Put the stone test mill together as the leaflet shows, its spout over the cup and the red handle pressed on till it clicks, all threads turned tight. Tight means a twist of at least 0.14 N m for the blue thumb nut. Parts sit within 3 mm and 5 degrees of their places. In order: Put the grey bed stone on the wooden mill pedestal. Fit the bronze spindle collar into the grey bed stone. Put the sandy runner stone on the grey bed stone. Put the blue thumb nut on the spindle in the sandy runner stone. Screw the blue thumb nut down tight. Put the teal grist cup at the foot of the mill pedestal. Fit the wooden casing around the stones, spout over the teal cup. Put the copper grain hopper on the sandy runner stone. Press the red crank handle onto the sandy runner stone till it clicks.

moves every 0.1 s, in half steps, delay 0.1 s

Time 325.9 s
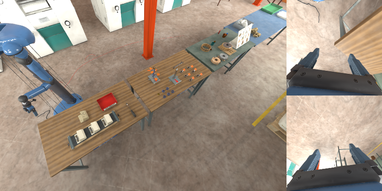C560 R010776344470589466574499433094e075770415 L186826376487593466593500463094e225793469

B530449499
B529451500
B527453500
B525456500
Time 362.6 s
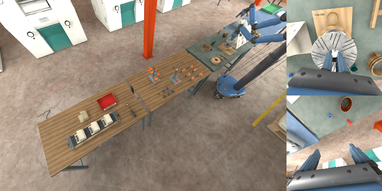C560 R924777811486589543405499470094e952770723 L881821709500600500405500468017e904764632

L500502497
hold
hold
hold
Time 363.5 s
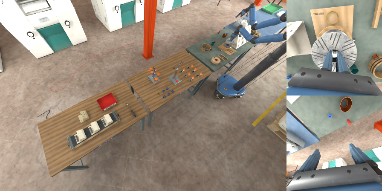C560 R924777811486589543405500470094e952770723 L881824709500600500405500468017e904764632

hold
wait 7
L500496497
L501500494498502501500
L501506494
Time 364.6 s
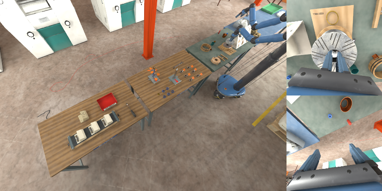C560 R924777811486589543405499470094e952770723 L881824709500600500405500468017e904765632

L502510499
L500522500
L500530500
L500536497
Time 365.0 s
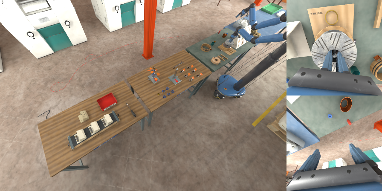C560 R924777811486589543405500470094e952770723 L881830708500600499405499469017e904764632

L502536499
L502528499
L502516499
L502504499
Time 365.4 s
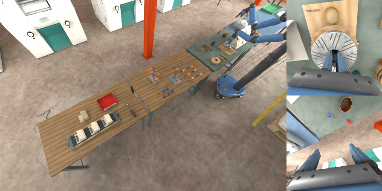C560 R924777811486589543405500470094e952770723 L881838708500600499405500469017e904763633

hold
hold
hold
L502500499500498500496
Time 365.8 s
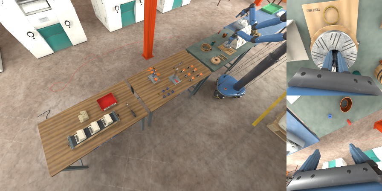C560 R924776811486589543405499470094e952770723 L881838708500600500405500469017e903762634

hold
hold
hold
hold
hold
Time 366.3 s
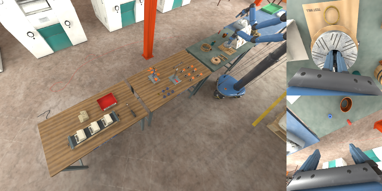C560 R924776811486589543405499470094e952770723 L881838708500600500405500468013e903763634

R479516481500496500460 L499476498
R457534462500490500460 L499450498
R441548449500486500460 L500438500
R434554444499484498500 L499440496
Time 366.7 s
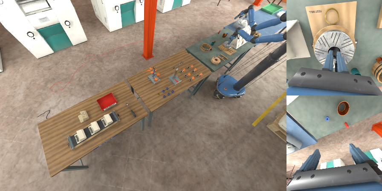C560 R918782806484589542406500465094e951772719 L881831708500600500405500468013e904764632

R430556442499484498461 L491450492503498500500
R430558442500484500500 L481466484507494502500
R431558444498484501500 L461486467514490505500
R431556444498484501500 L438500449518486507500
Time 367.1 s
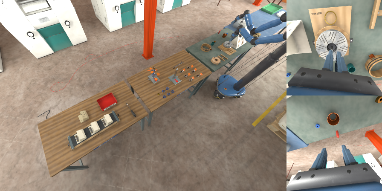C560 R902795793480590539411500454048e948779709 L878821706498600504406500465013e904767629

R427554442500484500500 L425508436519482509500
R426552440500484500500 L420510432519480509500
R426550440500484500500 L420510432520482510500
R427550442500484500500 L423508432521482512500
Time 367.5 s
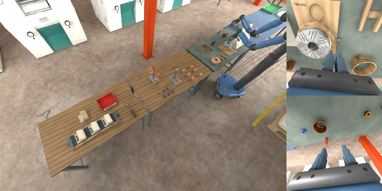C560 R886807780475590536418500443048e945782700 L861823692491598518412500453013e902779613

R430552442499484498500 L425510431519482513500
R430554442497484500500 L425510431518482514500
R430556442498484501500 L433512440517484513500
R433558443500484500500 L447512452513486511500
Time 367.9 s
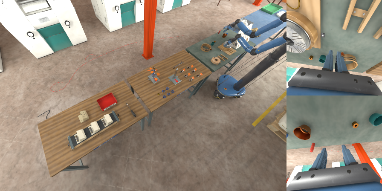C560 R870819767472590532425500434048e942784694 L845825677478593530419500442013e903786597

R436562443500484500500 L470508472506492505500
R437564447498484501500
R438572456498484501500
R442576465500484500500
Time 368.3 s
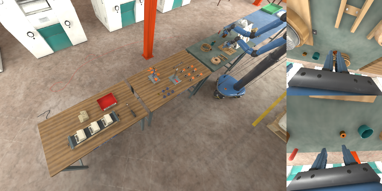C560 R855833755468591528434500425048e938784690 L839827672474591533422500438013e904788591

R452572478500484500500
R464560492500488500500
R482534499500494500500
R496510501
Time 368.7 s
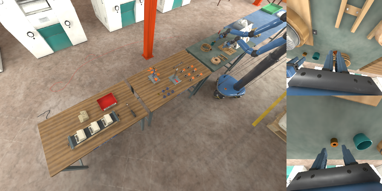C560 R846849751466591525442501419048e930779692 L839827672474591533422500438013e904788591

hold
hold
hold
hold
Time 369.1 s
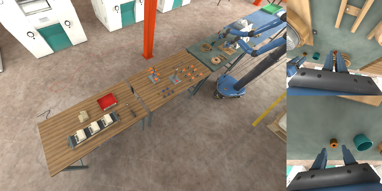C560 R846849751466591525442500419048e930779692 L839827672474591533422500438013e904788591

hold
R498498501
hold
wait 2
R495518504
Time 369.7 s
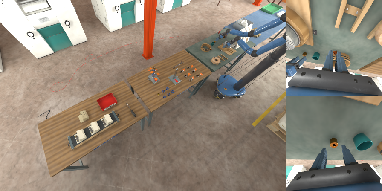C560 R845848751466591525442500419048e930779693 L839827672474591533422500438013e904788591

R490534507
R490532507498500501500
R492522506
R495510504
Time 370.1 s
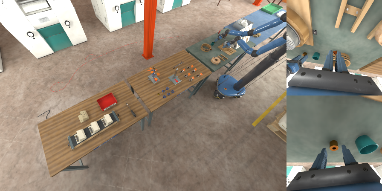C560 R844854753466591524442500419048e927776695 L839827672474591533422500438013e904788591

hold
hold
R502498499500500500460
R500498500500500500460
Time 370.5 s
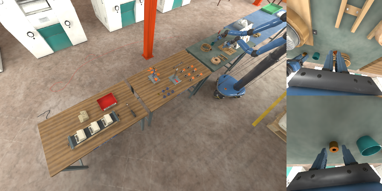C560 R843855753466591524442499419048e925775696 L839827672474591533422500438013e904788591

R500500500500500500460
R500500500500500500460
R500500500500500500471
hold
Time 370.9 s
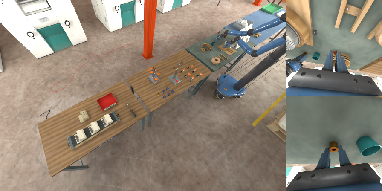C560 R843855753466591524442499419028e925775696 L839827672474591533422500438013e904788591

hold
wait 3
R503478498
R507454492500498500500
R519438476500494500500
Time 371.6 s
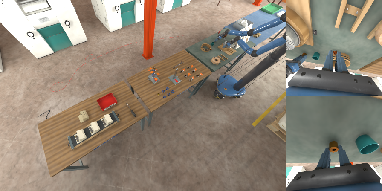C560 R844852753466591524442500419028e926776695 L839827672474591533422500438013e904788591

R535428457500492500500
R545426447501492502500
R549430442500492500500
R551434438500490500500
